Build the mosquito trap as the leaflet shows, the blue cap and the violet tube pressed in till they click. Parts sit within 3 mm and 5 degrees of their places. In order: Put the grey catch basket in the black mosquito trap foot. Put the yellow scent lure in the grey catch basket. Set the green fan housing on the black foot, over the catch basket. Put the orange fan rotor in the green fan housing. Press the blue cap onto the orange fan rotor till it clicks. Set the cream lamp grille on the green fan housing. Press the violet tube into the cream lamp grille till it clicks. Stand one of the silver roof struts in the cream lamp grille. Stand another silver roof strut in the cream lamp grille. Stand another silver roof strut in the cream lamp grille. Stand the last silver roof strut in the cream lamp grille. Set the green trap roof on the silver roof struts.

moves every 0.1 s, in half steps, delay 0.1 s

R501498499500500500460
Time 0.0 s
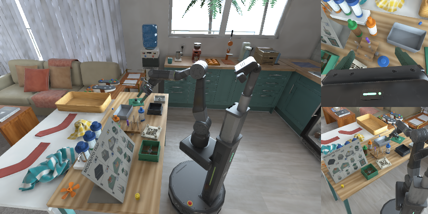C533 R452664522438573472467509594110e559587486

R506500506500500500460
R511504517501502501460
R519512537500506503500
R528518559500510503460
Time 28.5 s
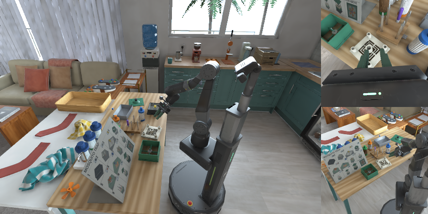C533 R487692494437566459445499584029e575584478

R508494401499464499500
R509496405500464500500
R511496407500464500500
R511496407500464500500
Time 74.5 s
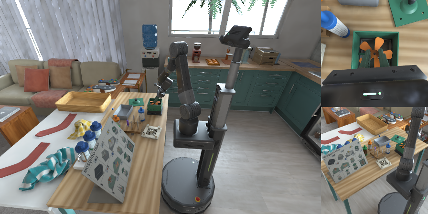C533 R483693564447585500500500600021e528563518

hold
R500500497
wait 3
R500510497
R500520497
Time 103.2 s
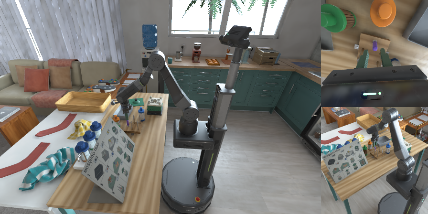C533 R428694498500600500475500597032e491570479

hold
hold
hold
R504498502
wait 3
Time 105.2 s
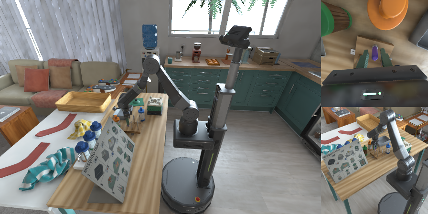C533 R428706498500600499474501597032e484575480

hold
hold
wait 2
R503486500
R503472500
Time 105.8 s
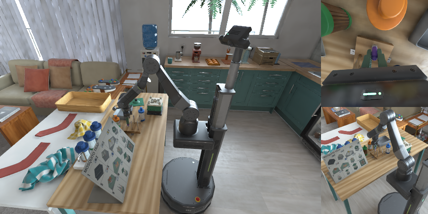C533 R428706498500600500474500597014e484575480

R501458499
R501448501
R504442507
R508442520500504500500
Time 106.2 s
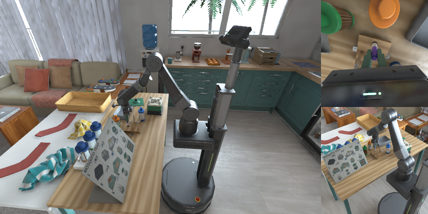C533 R428698499500600500474500597014e489571480

R514450547500510500500
R522456576500514500500
R527462593500518500500
R530464596500520500500
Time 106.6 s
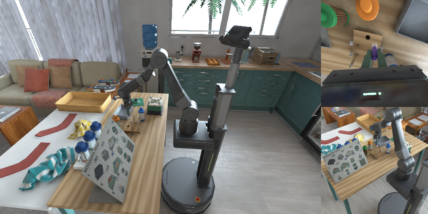C533 R431687509500600499481501598014e496567484

R532464594501518499500
R536462593501518499500
R544462587501520499500
R554462583501520499500
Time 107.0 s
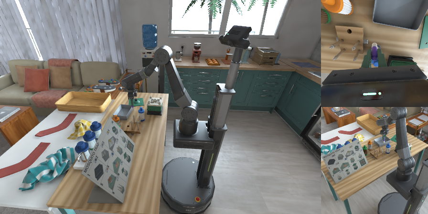C533 R438679530500600499495501600014e502565493

R563460575501520501500
R570460568501520501500
R579462560501518499500
R585464552501518499500
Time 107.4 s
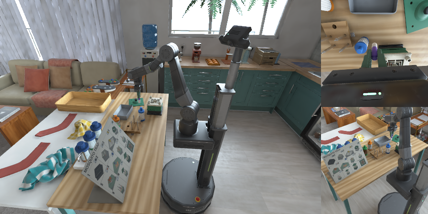C533 R451670547499600499511501599014e512561498

R589464545501520499500
R591464541500518500500
R588474538500516500500
R580490535501516499500
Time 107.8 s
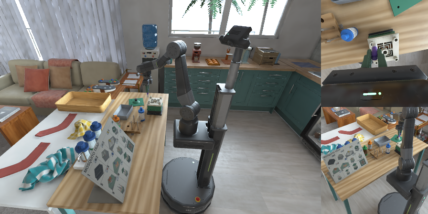C533 R471662558499600500525501597014e524557498

R557522526500512497500
R536546515501508499500
R517548506
R504534499500500500500
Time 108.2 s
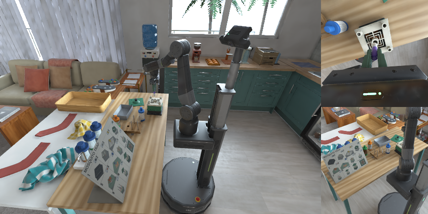C533 R484666564500600500534500594014e527557500

R500516497
hold
hold
hold
hold
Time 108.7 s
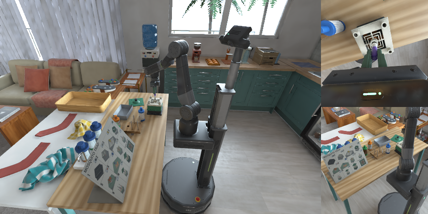C533 R484671565500600500534500594014e526558502

hold
R499500496
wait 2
R501498499
hold
R501502499
R503510497
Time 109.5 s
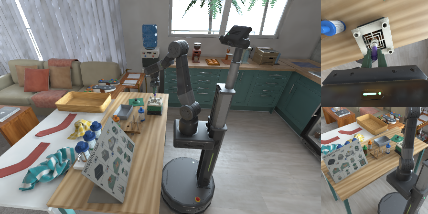C533 R484671564500600500534500594014e525558502

R503516497
R501516499
R500510497
R500504497
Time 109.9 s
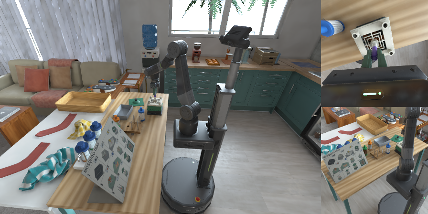C533 R484675564500600500534500594014e524558503

hold
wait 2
R501506499
R501514499
R500518497
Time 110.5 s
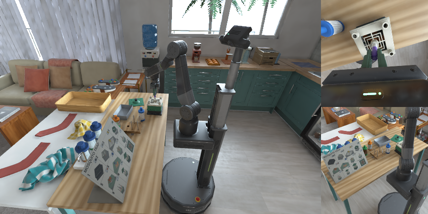C533 R484675564500600500534500594014e524559504

R500518497
R501518499
R501518499
R501524499
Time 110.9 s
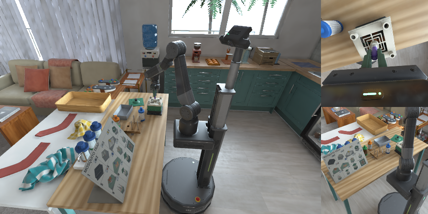C533 R484678564500600500534500594014e522559505

R501528499
R501530499
R501528499
R501520499
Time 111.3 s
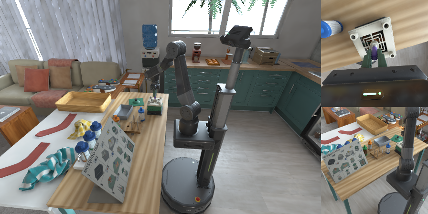C533 R484679564499600500534500594014e522560505

R501510499
R501500499
R501492499
R501490499
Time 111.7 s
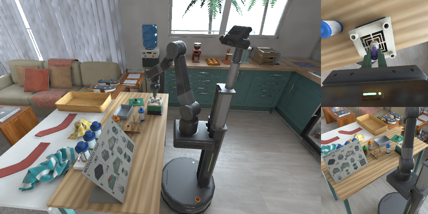C533 R484679564500600500534500594014e522560505

R500492497
hold
hold
hold
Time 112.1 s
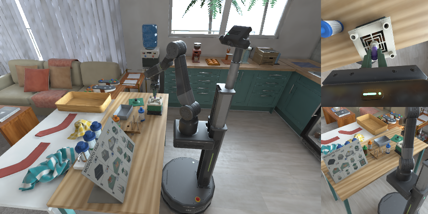C533 R484677564500600500534500594014e523559505

R501502499
R501506499500500500514
hold
R500500497
hold
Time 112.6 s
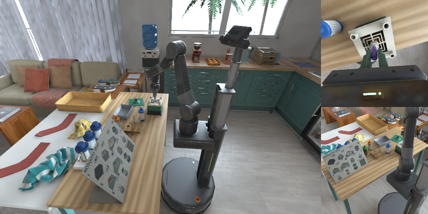C533 R484678564500600500534500594028e522559505

hold
hold
R501486499
R501470499
R502446496
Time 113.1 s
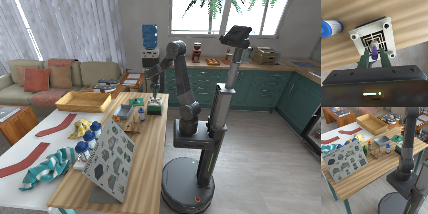C533 R484677564500600500534500594028e523559505

R500432492501498501500
R501442475503494509500
R501466455504488513500
R502492435507482519500
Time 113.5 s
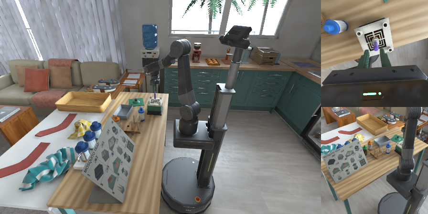C533 R484665562497600501532500595028e530556497

R501512422506480524500
R499520418505478528500
R495520416505476528500
R488520420502476528500
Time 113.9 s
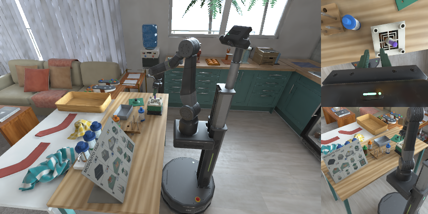C533 R484666546479598504517500598028e541553486

R479518426501476527500
R468518431501474527500
R461518435498474527500
R452516441497474525500
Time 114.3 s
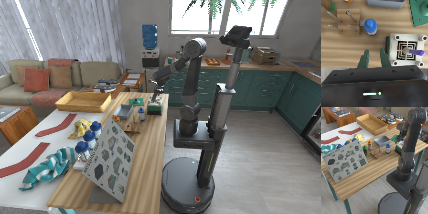C533 R480671530459591500498499600028e548552480

R445516445497474525500
R439516448494472525500
R436516450494472525500
R435514452491472525500
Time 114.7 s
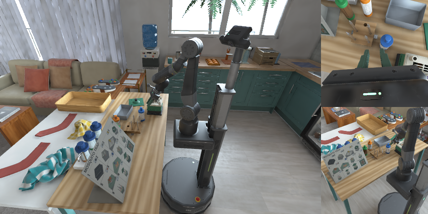C533 R468674517444582488478500598028e542552483

R438516455491474522500
R451530466492480518500
R468544478494486511500
R485542490496492507500
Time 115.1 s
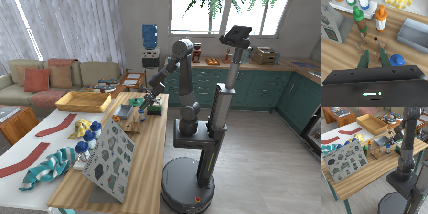C533 R456679508435571473461499592028e528555492

R496532496
R501516499
hold
hold
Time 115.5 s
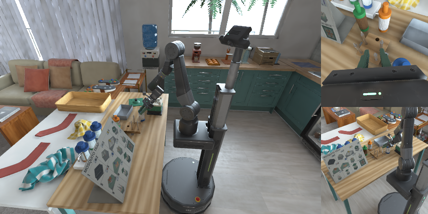C533 R453687506434569469458500591028e520559500

R497512497
R493526496
R490540496
R489548494
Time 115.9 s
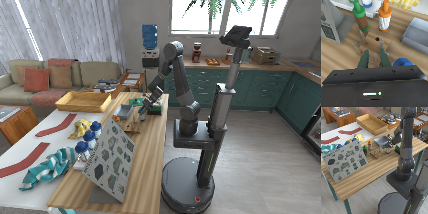C533 R453689506434569469458500591028e516561502

R493542496
R499530499
R501514499
hold
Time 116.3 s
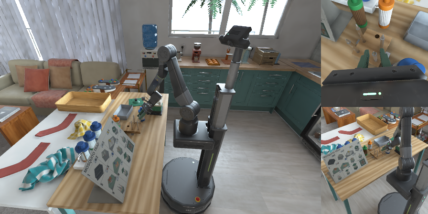C533 R451698505434569469458500591028e507566509

R503500497
R503500497501500499495
hold
R501498499500500500500
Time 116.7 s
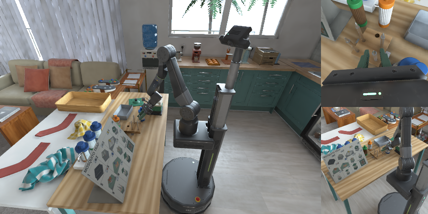C533 R451699505434569470458500591028e507567509

hold
R501500499500500500495
hold
R501498499500500500495
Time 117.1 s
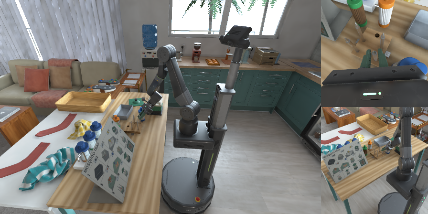C533 R451699505434569470458500591018e507566509

hold
R500498500500500500496
hold
R501500499500500500497
